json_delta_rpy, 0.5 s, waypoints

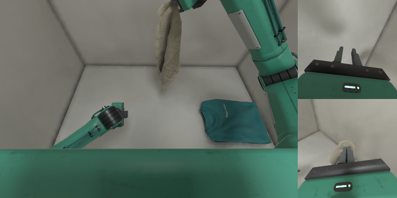R 654 -93 1453, 79 35 -51, 59 -69 43, 3. L 438 146 1011, 53 1 -85, 85 0 53, 28. Base. Head 0 57. Camera 125 1 1638, 54 0 -84, 0 -100 0

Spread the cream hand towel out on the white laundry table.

{"right": {"position": {"x": -0.8, "y": 1.4, "z": 0.4}, "rotation": {"roll": 0.0, "pitch": -0.2, "yaw": 0.4}}, "left": {"position": {"x": -0.2, "y": -0.6, "z": 0.1}}, "base": {"forward": 0.1, "left": 0.0, "turn_left": 0.0}, "head": {"pan": -0.1, "tilt": 0.0}}
